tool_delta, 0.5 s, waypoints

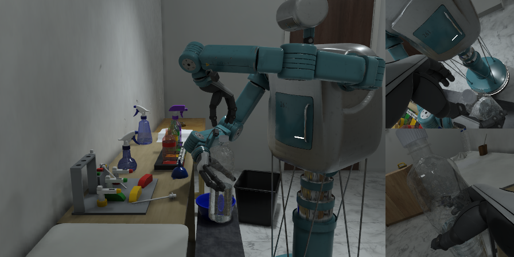R 102 396 1023, 75 50 -44, -51 0 -86, 67, tips 14 4 126, 21 92 128, 3 81 126. L 88 199 1032, 0 100 0, -73 0 -68, 50, tips 15 -14 124, 24 -79 125, 6 -79 125. Base. Camera 1225, 0 21 98, 100 2 0

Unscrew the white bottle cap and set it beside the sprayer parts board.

R503500499500501501485t502513501i500494501m500495499 L500499505500500500501t500500500i500500500 B500500500
